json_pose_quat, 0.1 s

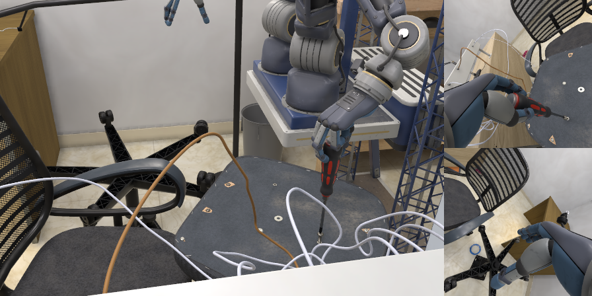R 521 8 951, 0 0 -100, 100 0 0, 81, tips 13 -10 103, 18 89 104, 3 90 105, -11 90 102. L 338 582 869, 4 2 -100, -96 -28 -4, 21, tips 13 -20 104, 21 -53 105, 6 -55 105, -8 -36 47. Camera 650 1224 1289, -16 -84 -51, -98 18 1
{"right": {"position": [0.521, 0.008, 0.951], "rotation": [0.000, -0.707, -0.707, 0.001], "gripper": 0.081, "thumb": [0.013, -0.010, 0.103], "index": [0.018, 0.089, 0.104], "middle": [0.003, 0.090, 0.105], "ring": [-0.011, 0.090, 0.102]}, "left": {"position": [0.338, 0.582, 0.869], "rotation": [0.021, -0.801, 0.599, -0.010], "gripper": 0.021, "thumb": [0.013, -0.020, 0.104], "index": [0.021, -0.053, 0.105], "middle": [0.006, -0.055, 0.105], "ring": [-0.008, -0.036, 0.047]}}

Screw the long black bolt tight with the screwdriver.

{"right": {"rotation": [0.000, -0.707, -0.707, 0.000]}, "left": {"rotation": [0.023, -0.922, 0.387, -0.004], "gripper": 0.007, "thumb": [0.014, -0.042, 0.097], "index": [0.019, -0.047, 0.103], "middle": [0.005, -0.041, 0.098]}}
